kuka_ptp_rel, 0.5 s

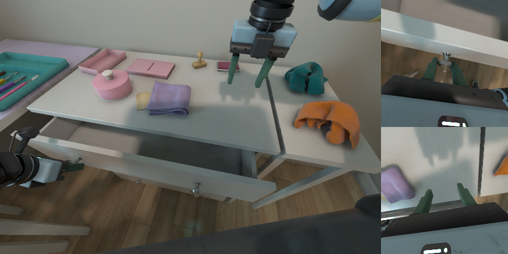R joints 151 39 -98 98 110 -95 77, 530 -193 935, 1 2 -100, -32 -95 -2, 60. L joints 109 82 -90 131 -119 58 -144, 463 338 716, 42 -14 -90, -34 -94 -1, 34. Torso joints 253. Base. Head -8 52. Camera 235 -10 1146, 61 -9 -79, -14 -99 0

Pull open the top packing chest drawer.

L: PTP_REL {A1 -1.98, A2 7.57, A3 -0.05, A4 5.48, A5 0.26, A6 -1.50, A7 -1.92}
L: GRIP(0.5)
